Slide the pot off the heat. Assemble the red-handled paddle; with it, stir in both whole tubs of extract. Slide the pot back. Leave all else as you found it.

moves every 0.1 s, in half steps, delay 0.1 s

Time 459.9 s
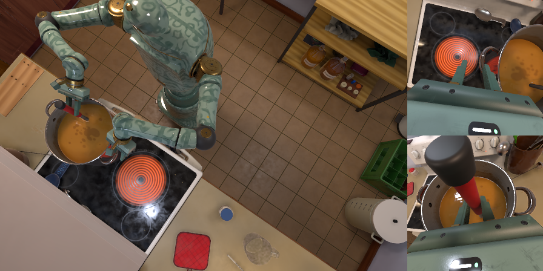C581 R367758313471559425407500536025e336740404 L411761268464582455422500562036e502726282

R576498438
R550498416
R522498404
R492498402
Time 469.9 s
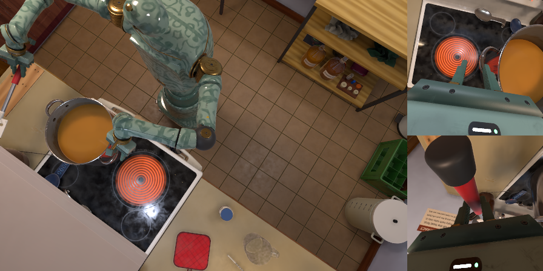C581 R290775360458579455590528465025e335746452 L411761268464582455422500562036e502726282

R488606486486536480500
R490600486486532482500
R488594488488528484500
R490590488490522486500
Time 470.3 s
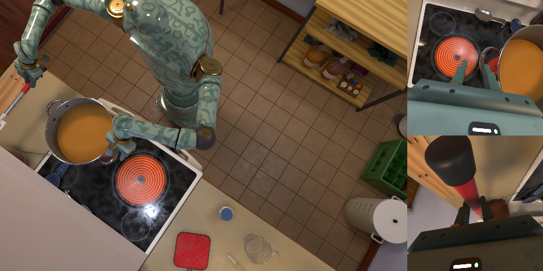C581 R286798357458581458579510440025e334751448 L411761268464582455422500562036e502726282

R490586488494518490500e492516468
R492580488496512492500
R492572488498506496500
R492572492498504498500
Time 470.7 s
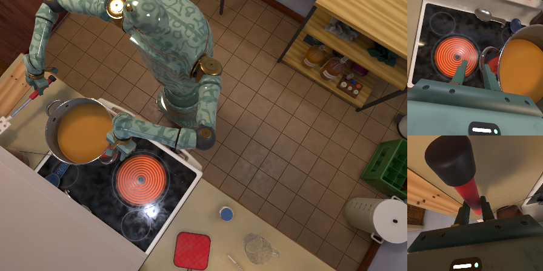C581 R283820354460583461571501429025e332756441 L411761268464582455422500562036e502727282

R492566492498504498500
R496548494
R500530496
R502514500
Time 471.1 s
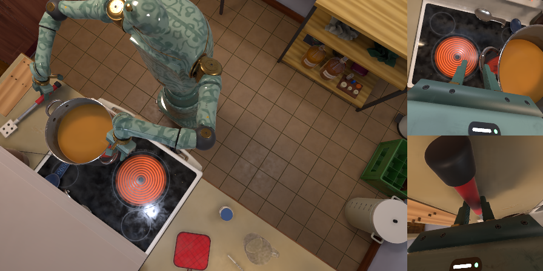C581 R282831353460583461569499428025e332760437 L411761268464582455422500562036e502726282

R504512502504500498521
hold
hold
hold
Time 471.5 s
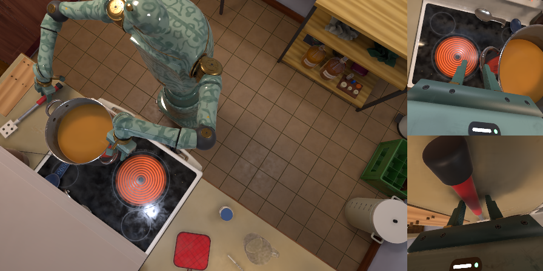C581 R283833353460583461569500428046e332761436 L411761268464582455422500562036e502727282

hold
hold
hold
R502494506
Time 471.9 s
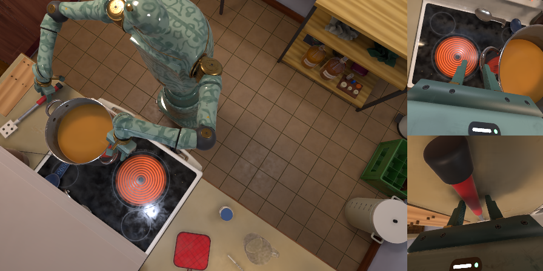C581 R282833353460583461569500428045e332761436 L411761268464582455422500562036e502727282

R508482510
R516458514
R522438520500498500500 L502498502
R524428522502494502500
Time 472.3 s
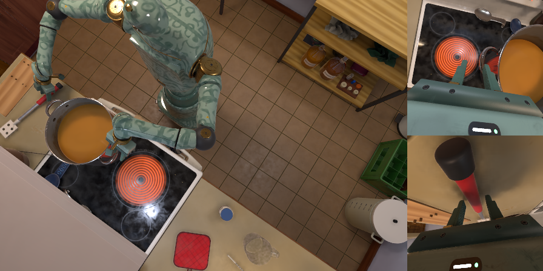C581 R285827356460583462569500428046e333757442 L411761268464582455422500562036e502727282

R520424520506488506500 L500498502
R512418512514472514500 L498500502
R508412506522456520500 L498500502
R506406504526446524500 L498500502
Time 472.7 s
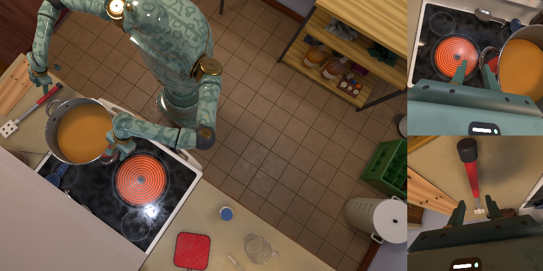C581 R288807359460583461582514445046e334752449 L411761269464582455422500562036e502726282

R504406502528444526500e502472508
R502406502530442528500 L498498504
R502406502530442528500
R502408500528442526500 L498500504
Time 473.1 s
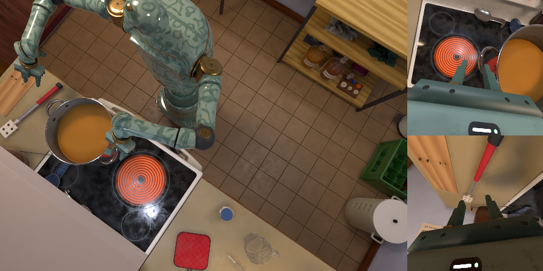C581 R289788360459583461591538485046e334747450 L410761269464582455422500562036e501726282

R502406500528442528500 L498498504
R504412500528442528500 L496498504
R508418496528442528500 L496498504
R516432490528444528500 L498500504
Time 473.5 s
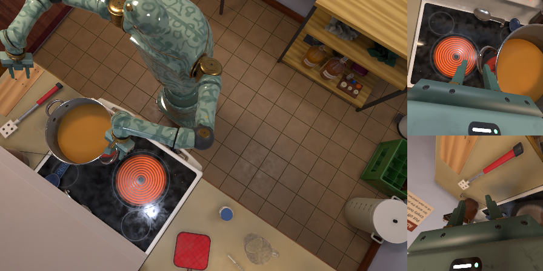C581 R290766360459582460573556539046e334743447 L409761270464582455422500562036e500726283

R526448484528444528496 L498500504
R536466476526444528500 L498500504
R544478470524444526497e500484486 L496498504
R550492466524446526500
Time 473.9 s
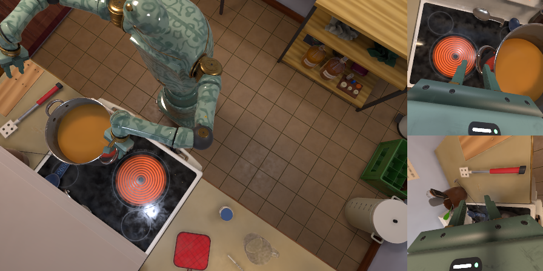C581 R296758355459581459541557572038e333739444 L409761271464582455422500562036e499726283

R556500460526444526500 L498498502
R558504458526444526500 L498500502
R560506458524446526500 L498500502
R558506460524446526500
